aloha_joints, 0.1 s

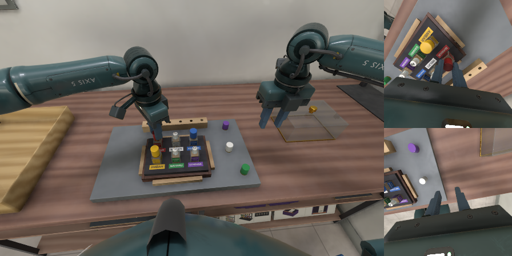R joints 96 59 -90 111 -85 93 -128, 425 -261 157, 0 0 -100, 0 -100 0, 34. L joints 90 24 -91 94 -90 89 10, 463 63 113, 0 0 -100, 86 51 0, 21. Torso joints 350. Base. Camera 110 -8 480, 70 -7 -71, -10 -99 0
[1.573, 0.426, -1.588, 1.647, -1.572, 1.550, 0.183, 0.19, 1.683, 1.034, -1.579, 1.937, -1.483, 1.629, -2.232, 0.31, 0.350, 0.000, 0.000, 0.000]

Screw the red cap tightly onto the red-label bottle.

[1.567, 0.426, -1.586, 1.644, -1.576, 1.550, -0.327, 0.00, 1.683, 1.033, -1.579, 1.936, -1.483, 1.629, -2.232, 0.31, 0.350, 0.000, 0.000, 0.000]
